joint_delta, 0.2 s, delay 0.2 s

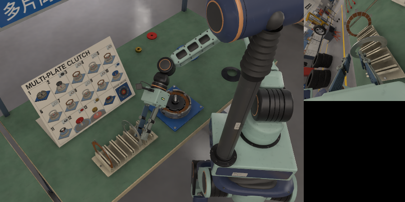R joints -2 78 67 117 -21 38 -54, 51 424 101, -79 29 -54, 58 64 -50, 32. Torso joints 349. Base. Camera -616 339 1130, 63 4 -78, 7 -100 0

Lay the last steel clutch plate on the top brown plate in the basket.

R501500500501500500500478 B500500500
